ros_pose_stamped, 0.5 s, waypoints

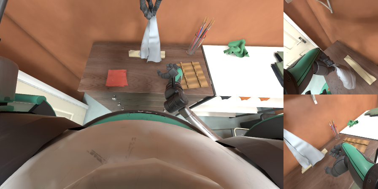R 382 -74 327, 68 53 -51, 61 -79 0, 44, tips 15 17 124, 21 76 125, 4 76 125, -12 77 121, -27 78 109. L 509 12 507, 19 -3 -98, -20 -98 -1, 0, tips 15 -37 126, 22 -49 125, 4 -48 125, -12 -47 122, -28 -49 109. Base. Head 6 66. Camera 72 6 721, 38 4 -92, 10 -99 0
right_pose: {position: {x: 0.3822, y: -0.0740, z: 0.3268}, orientation: {x: -0.821, y: -0.280, z: -0.471, w: 0.160}}
right_gripper: {position: 0.0442}
right_thumb: {thumb_x: 0.0147, thumb_y: 0.0170, thumb_z: 0.1241}
right_index: {index_x: 0.0209, index_y: 0.0760, index_z: 0.1254}
right_middle: {middle_x: 0.0038, middle_y: 0.0764, middle_z: 0.1251}
right_ring: {ring_x: -0.0122, ring_y: 0.0766, ring_z: 0.1213}
right_little: {little_x: -0.0274, little_y: 0.0785, little_z: 0.1089}
left_pose: {position: {x: 0.5093, y: 0.0123, z: 0.5074}, orientation: {x: 0.990, y: -0.101, z: 0.096, w: 0.006}}
left_gripper: {position: 0.0000}
left_thumb: {thumb_x: 0.0145, thumb_y: -0.0372, thumb_z: 0.1255}
left_index: {index_x: 0.0219, index_y: -0.0488, index_z: 0.1251}
left_middle: {middle_x: 0.0044, middle_y: -0.0477, middle_z: 0.1255}
left_ring: {ring_x: -0.0123, ring_y: -0.0472, ring_z: 0.1217}
left_little: {little_x: -0.0278, little_y: -0.0488, little_z: 0.1092}
base: {forward: 0.0000, left: 0.0000, turn_left: 0.000}
head: {pan: 0.100, tilt: 1.149}

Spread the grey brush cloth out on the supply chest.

right_pose: {position: {x: 0.3818, y: -0.0702, z: 0.3281}, orientation: {x: -0.832, y: -0.261, z: -0.467, w: 0.143}}
right_thumb: {thumb_x: 0.0148, thumb_y: 0.0171, thumb_z: 0.1241}
right_index: {index_x: 0.0209, index_y: 0.0764, index_z: 0.1251}
right_middle: {middle_x: 0.0038, middle_y: 0.0758, middle_z: 0.1250}
right_ring: {ring_x: -0.0121, ring_y: 0.0769, ring_z: 0.1213}
right_little: {little_x: -0.0279, little_y: 0.0780, little_z: 0.1095}
left_pose: {position: {x: 0.5139, y: 0.0070, z: 0.5079}, orientation: {x: 0.995, y: -0.039, z: 0.092, w: 0.001}}
left_thumb: {thumb_x: 0.0161, thumb_y: -0.0521, thumb_z: 0.1208}
left_index: {index_x: 0.0206, index_y: -0.0414, index_z: 0.1227}
left_middle: {middle_x: 0.0046, middle_y: -0.0442, middle_z: 0.1237}
left_ring: {ring_x: -0.0123, ring_y: -0.0471, ring_z: 0.1217}
left_little: {little_x: -0.0280, little_y: -0.0490, little_z: 0.1091}
base: {forward: 0.0000, left: 0.0001, turn_left: 0.000}
